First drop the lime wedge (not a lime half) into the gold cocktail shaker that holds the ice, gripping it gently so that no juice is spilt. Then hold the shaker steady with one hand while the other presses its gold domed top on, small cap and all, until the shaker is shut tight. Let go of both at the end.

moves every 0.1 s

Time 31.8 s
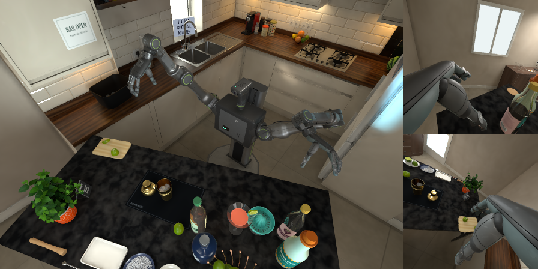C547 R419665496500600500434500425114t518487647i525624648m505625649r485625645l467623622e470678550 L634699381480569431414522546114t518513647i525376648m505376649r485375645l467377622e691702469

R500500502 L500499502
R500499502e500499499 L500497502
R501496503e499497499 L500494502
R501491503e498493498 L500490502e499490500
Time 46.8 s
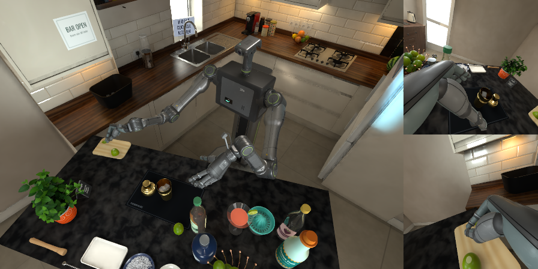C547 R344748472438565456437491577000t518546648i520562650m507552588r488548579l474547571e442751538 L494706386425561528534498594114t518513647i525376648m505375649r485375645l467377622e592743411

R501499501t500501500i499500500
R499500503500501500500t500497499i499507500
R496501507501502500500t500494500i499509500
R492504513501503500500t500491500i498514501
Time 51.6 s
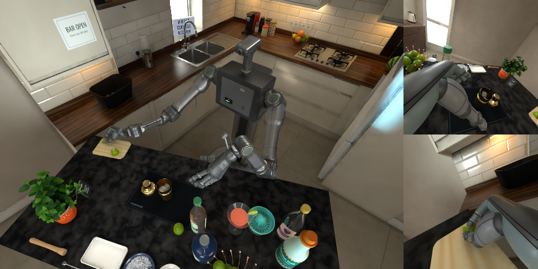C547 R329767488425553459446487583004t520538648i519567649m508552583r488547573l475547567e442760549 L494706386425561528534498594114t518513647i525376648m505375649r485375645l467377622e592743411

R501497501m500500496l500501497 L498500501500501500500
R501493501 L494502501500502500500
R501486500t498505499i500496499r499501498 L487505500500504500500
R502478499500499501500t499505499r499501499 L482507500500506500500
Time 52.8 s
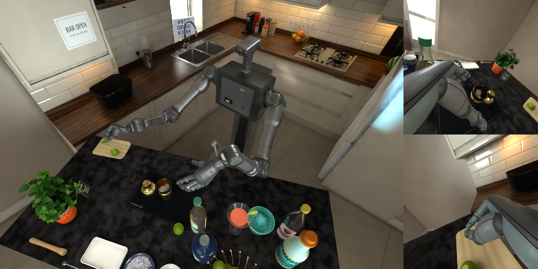C547 R341750476433552448434488574000t518544648i520562650m508551588r488548579l474546571e443760547 L481714386430561537546498589114t518513647i525376648m505375649r485375645l467377622e582745415

Rt500505500i500498500
R501499501t500505500
Rt500498501i499507502
Rt500481503i498522503
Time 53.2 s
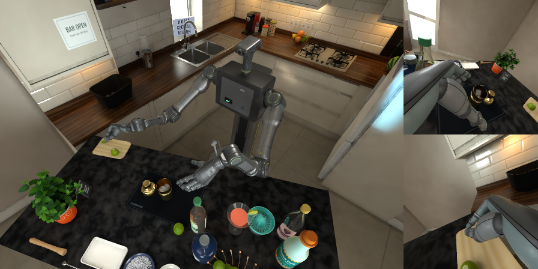C547 R341750476433552448433488574000t518546649i519564650m508551588r488548579l474546571e443760548 L481714386430561537546498589114t518513647i525376648m505375649r485375645l467377622e582745415

Rt500461503i498545502
Rt500453499i499545498
Rt501466497i500536495
Rt500477495i500520495
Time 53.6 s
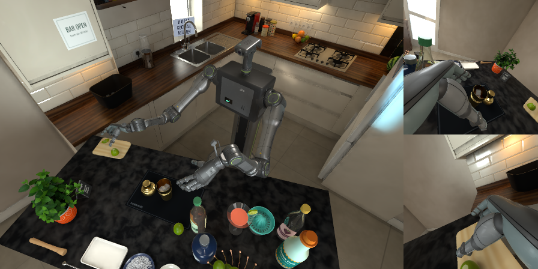C547 R341750476433552447433488574067t518499650i518615650m508552588r488548579l474546571e443760547 L481714386430561537545498589114t518513647i525376648m505375649r485375645l467377622e582745415

hold
Rt500494498
hold
Rt500506501i500492502
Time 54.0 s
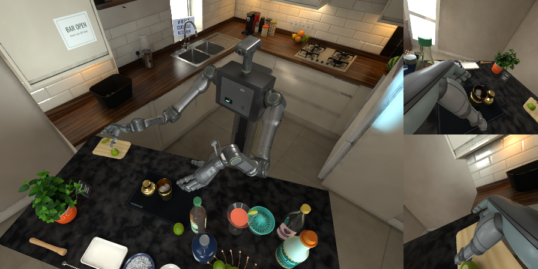C547 R341750476433552447433488574082t518488647i517624647m508552588r488548579l474546571e443760547 L481714386430561537545498589114t518513647i525376648m505375649r485375645l467377622e582745415

R500499503501501498500t500510501i500488502
R498500504501501497500t500512501i501487501
R495500506502502495500t500511500i501489500
R494501507503502493500t500510500i500490500
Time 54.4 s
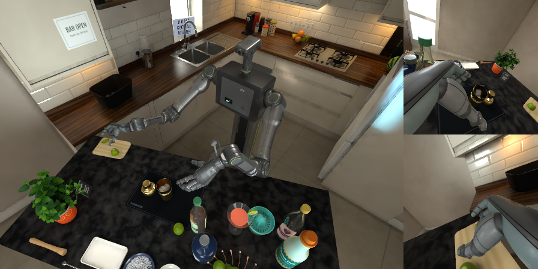C547 R340751477434555449434490574059t518503648i518607649m508552588r488548579l474546571e442759547 L481714386430561537545498589114t518513647i525376648m505375649r485375645l467377622e582745415

R493502508504503492500t500510500i500490497
R492502509504503491500t500509496i500490491
R492503509504503491500t500511488i500490486
R492501509504503491500t500510484i501491484
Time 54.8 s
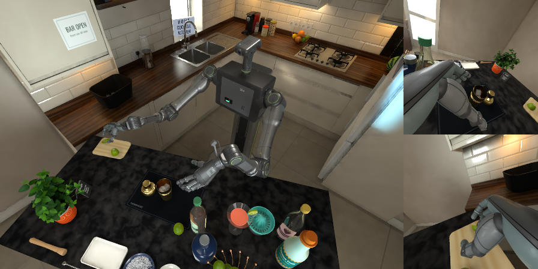C547 R337752479438564454436493576037t518517640i518592637m508552588r488548579l474546571e439754546 L481714386430561537545498589114t518513647i525376648m505375649r485375645l467377622e582745415

R493502509504503491500i500496492
R492502509504503491500t501505491i501496495
R492502509504503491500t500502497i500501500
R492502509504503491500t500503499i500498500m500500499r500500498l500501499
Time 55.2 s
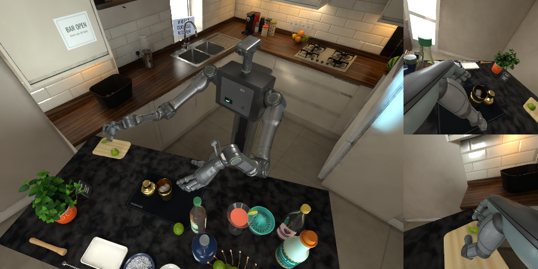C547 R334754482444571459438496578029t519523629i519588630m508552588r488548579l474546571e436748545 L481714386430561537545498589114t518513647i525376648m505375649r485375645l467377622e582745415

R493502508504503491500t500500499i500498500m500500501r499500500l500501500
R493503508504503491500t501503499m500500501r500500501
R493504508504503491500t500501500i500500499m500500499r500501500l501500500
R493505508504503492500t500500499i500500499m500501500r500500501l501500500
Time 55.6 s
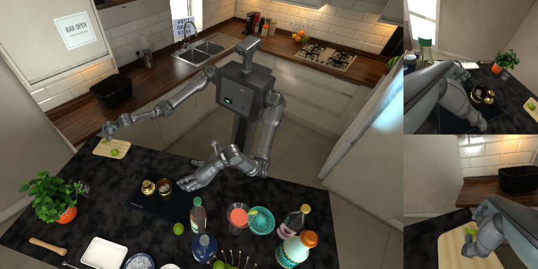C547 R332756485450579464440499580026t519525629i519586630m508552588r488548578l475547570e433741543 L481714386430561537545498589114t518513647i525376648m505375649r485375645l467377622e582745415

R493505507504503493500t500500499i500499499r500499500
R494507506503502494500t501501499i500499500m500500501r500499500
R495509505
R496512505
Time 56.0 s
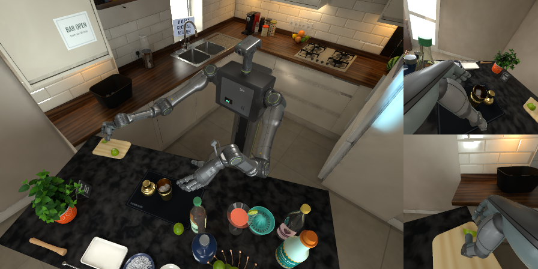C547 R330759487454583467442500581025t520526628i520586629m508552589r488547578l475547571e432735541 L481714386430561537545498589114t518513647i525376648m505375649r485375645l467377622e582745415

R497512504
R498511503
R500509501
R501506500
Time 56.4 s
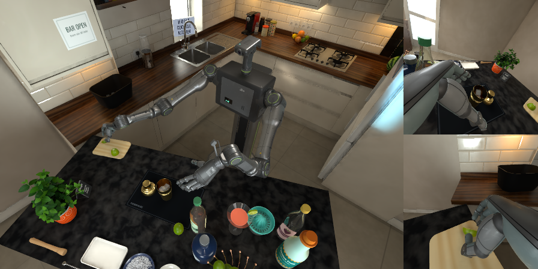C547 R328763487454583467442500581025t520526628i520586629m508552589r488547578l475547571e432735541 L481714386430561537545498589114t518513647i525376648m505375649r485375645l467377622e582745415

R501503500
R501502501
hold
hold
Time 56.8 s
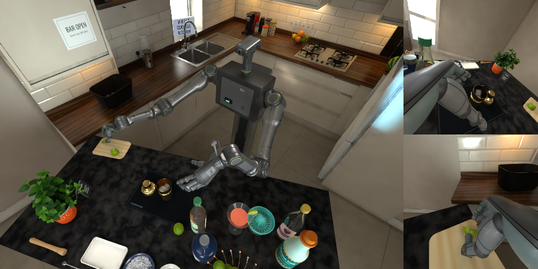C547 R328764487454583467442500581025t520526628i520586629m508552589r488547578l475547571e432735541 L481714386430561537545498589114t518513647i525376648m505375649r485375645l467377622e582745415

hold
hold
hold
R503498501
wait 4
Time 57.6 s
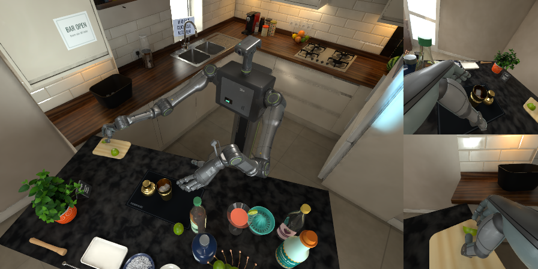C547 R328764487454583467442500581025t520526628i520586629m508552589r488547578l475547571e432736541 L481714386430561537545498589114t518513647i525376648m505375649r485375645l467377622e582745415

R500503501501501500500
R499508501502501501500
R498512501
R498514502
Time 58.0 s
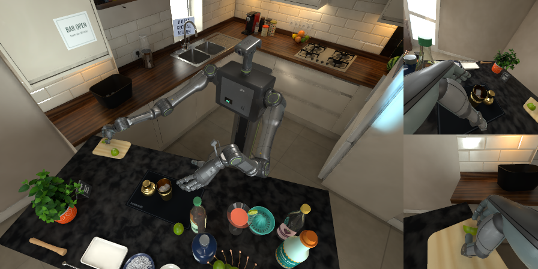C547 R328767487454583469442498582025t520526628i520586629m508552589r488547578l475547571e432735539 L481714386430561537545498589114t518513647i525376648m505375649r485375645l467377622e582745415

R499512502
R500510502
R501506502
R502504502
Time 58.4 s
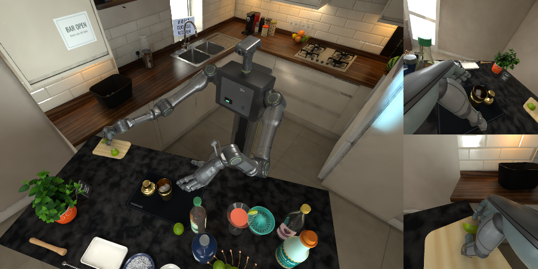C547 R327771487454583469442498582025t520526628i520586629m508552588r488547578l475547571e433735539 L481714386430561537545498589114t518513647i525376648m505375649r485375645l467377622e582745415

hold
hold
hold
hold
R502498502500500496500
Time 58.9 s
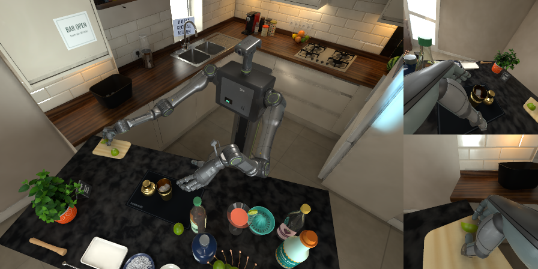C547 R327771487454583469442498582025t520526628i520586629m508552589r488547578l475547571e433735539 L481714386430561537545498589114t518513647i525376648m505375649r485375645l467377622e582745415

R503498502499500493500
R503498502499500493500
hold
hold
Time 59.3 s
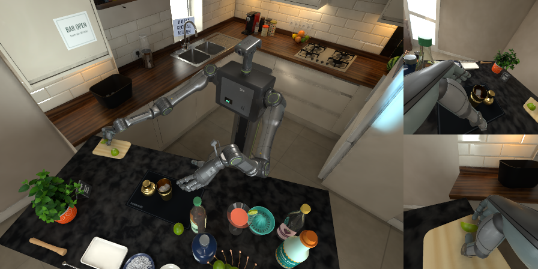C547 R327771487459586468442503582025t520526628i520585629m508552589r488547578l475547571e432731538 L481714386430561537545498589114t518513647i525376648m505375649r485375645l467377622e582745415

hold
R502499502
Ri500501500
Rt500503500i500497500
R502500502t500505500i500495500
hold
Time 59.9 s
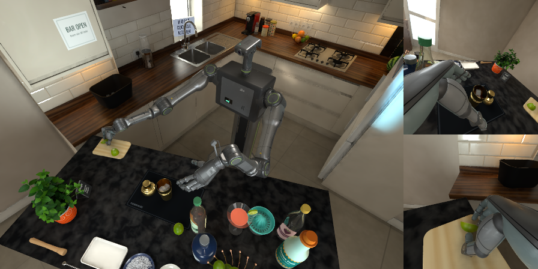C547 R327772487459586468442503582021t520528628i520583629m508552589r488547578l475547571e432731538 L481714386430561537545498589114t518513647i525376648m505375649r485375645l467377622e582745415

Rt500503500i500495500
R503500501i500496500
Rt500502500i500496500
Rt501502500i501496500
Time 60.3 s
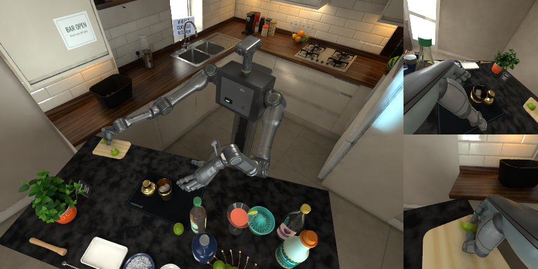C547 R327772487459586468442503582015t520532628i521578629m508552588r488547578l475547571e432731538 L481714386430561537545498589114t518513647i525376648m505375649r485375645l467377622e582745415

R502500501t501503500i501496500
Rt500503500i500496501
Rt500504500i500496501
Ri500496501
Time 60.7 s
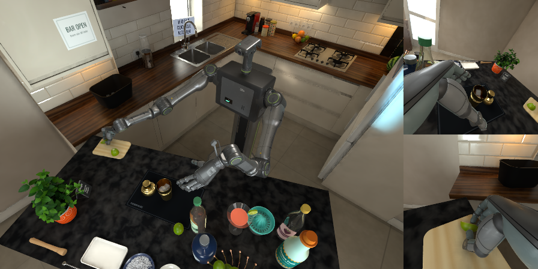C547 R327772487459586468442503582010t521535628i521574630m508552588r488547578l475547571e432731538 L481714386430561537545498589114t518513647i525376648m505375649r485375645l467377622e582745415

Rt500499500i500499500
Rt500502498i500497498m500500498r500501498l500500499
Rm500500496r500500496l500500497
Rt500503499
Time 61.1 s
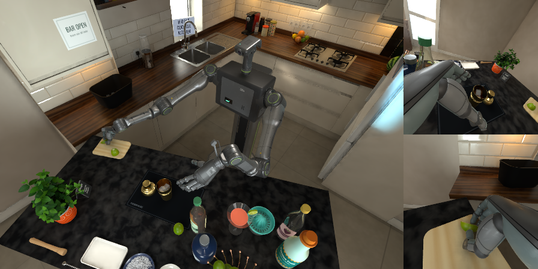C547 R327772487459586468442503582009t521535628i521573629m508552586r488548576l475547569e432731538 L481714386430561537545498589114t518513647i525376648m505375649r485375645l467377622e582745415

Rm500500496r500500496l501501497
Rm500500496l501501497
Rm500500496r500501497
Rm500500497l500501498
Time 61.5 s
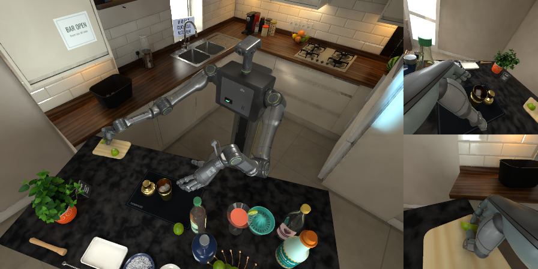C547 R327772487459586468442503582009t521536628i521573629m508552581r488548572l475548565e432731538 L481714386430561537545498589114t518513647i525376648m505375649r485375645l467377622e582745415

hold
Rm500501499r500501498l500500499
R502497502
R502495502
R502492502
R503489503i500498500r499501500
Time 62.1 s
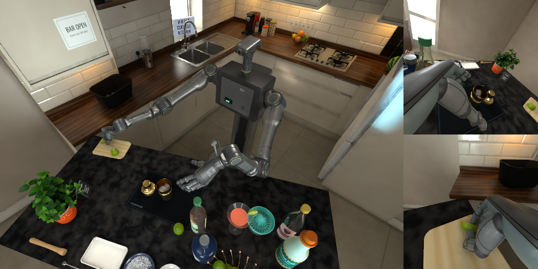C547 R327771487459586468442503582009t521536628i521573629m508553579r489549570l474548564e432731538 L481714386430561537545498589114t518513647i525376648m505375649r485375645l467377622e582745415

R503487503i500498500m500500501r499501501l500500501
R503486502i500498500
R502486502t500501500r500500501
R502486501t500502501i500498501m500499509r500498508l501498506
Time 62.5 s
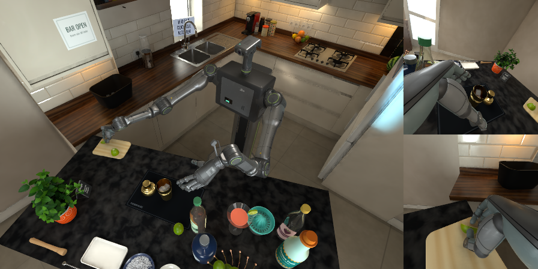C547 R327768487459586468442503582006t521538627i522570629m508553580r488549571l474549565e431730538 L481714386430561537545498589114t518513647i525376648m505375649r485375645l467377622e582745415

Rt500504501i500496501l501498506
Rt500505501
R502497502t500505500i501495500
Rt500504500i501495500
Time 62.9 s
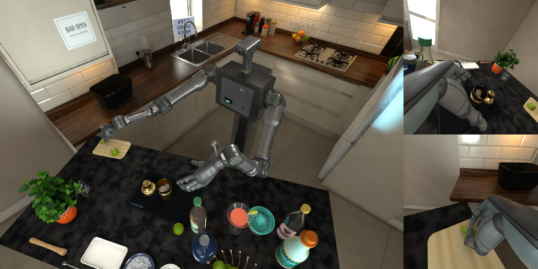C547 R327766487459586468442503582000t521542628i522566630m508552588r488548579l475546571e431729538 L481714386430561537545498589114t518513647i525376648m505375649r485375645l467377622e582745415

Rt500504500i501495500
Rt500499500i499504500
R502497502502496500500t500495500i499509500
R502495502504492500500t500491500i498512500
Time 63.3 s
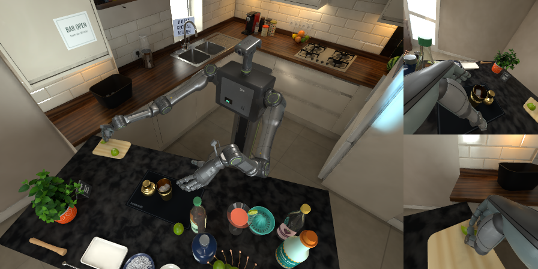C547 R327765487460586468442503581000t521543628i522567630m508552589r488548579l475546571e431730538 L481714386430561537545498589114t518513647i525376648m505375649r485375645l467377622e582745415

R501493502507486499500t500490500i499511500
R500491503510482499500t499489501i498511500
R499490503511479499500t499489501i499511500
R499490502511478500500t499489500i499511499
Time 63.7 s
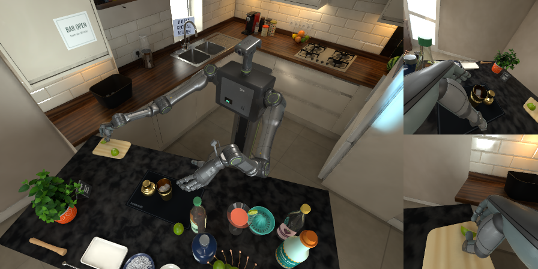C547 R327764487465589470431497572016t520532629i520580630m508552589r488548579l475546571e430732542 L481714386430561537545498589114t518513647i525376648m505375649r485375645l467377622e582745415

R500492502511478499500t498489505i498510505
R500492502511478499500t497492508i498507508
R499492502512478499500t497495507i499505508
R499492502512478500500
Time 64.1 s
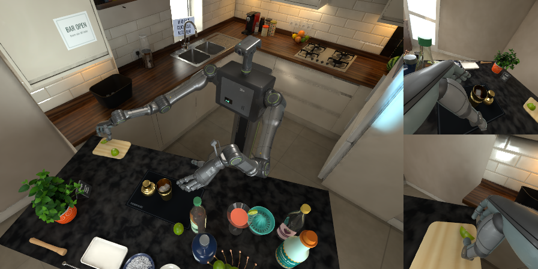C547 R327762488473593474415490552035t517519635i518593637m508552589r488548579l475546571e428733546 L481714386430561537545498589114t518513647i525376648m505375649r485375645l467377622e582745415

R499493501511478500500t499499502
R500494501511478499500t500499501
R499495501511478499500t502499501
R499495502511478499500
